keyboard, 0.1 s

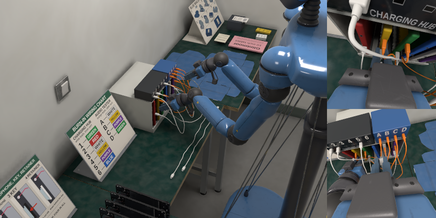R 119 1142 1733, -70 64 32, 42 0 91, 11. L -13 1280 1644, -73 60 33, 42 0 91, 11. Base. Camera 1395, 0 62 79, 100 1 0

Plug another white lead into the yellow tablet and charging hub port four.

R> x11 L> x11
